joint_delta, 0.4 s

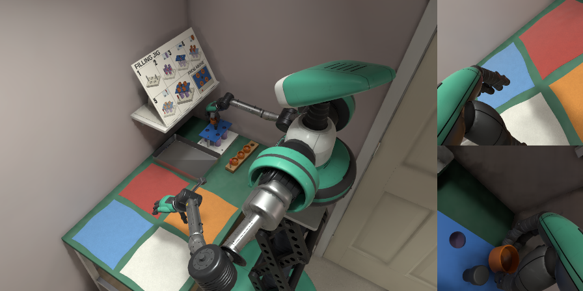R joints 29 22 -11 64 8 -55 7, 594 -380 123, -3 -21 -98, 99 -11 0, 33, tips 15 21 124, 24 69 125, 6 69 125, -10 43 56, -22 42 51. L joints 29 82 -61 129 28 -51 67, 378 277 204, 0 0 -100, -100 0 0, 96, tips 15 12 123, 21 -106 124, 4 -106 125, -13 -107 122, -28 -104 102. Torso joints 441. Base. Camera -124 797 1273, 36 -62 -70, -86 -51 1

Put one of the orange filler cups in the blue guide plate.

R502499499493499504500485t501513497i500493499m500494498r500500500l501499501 B500500500
